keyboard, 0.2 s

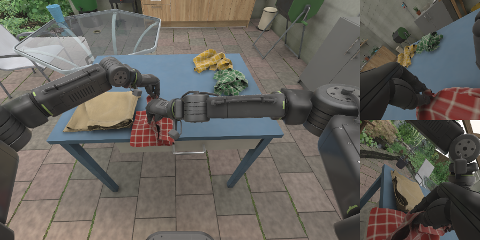R -97 421 353, -32 93 19, -81 -38 46, 0, tips 10 35 105, 20 41 105, 1 42 107, -10 39 102, -23 40 92. L -99 425 486, 11 99 11, -68 15 -72, 0, tips 14 -32 106, 20 -44 106, 3 -40 105, -11 -38 102, -23 -40 92. Base. Head 0 50. Camera 1345, 0 77 64, 100 0 0

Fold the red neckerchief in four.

R> a6 f3 k1 l1 L> a6 f3
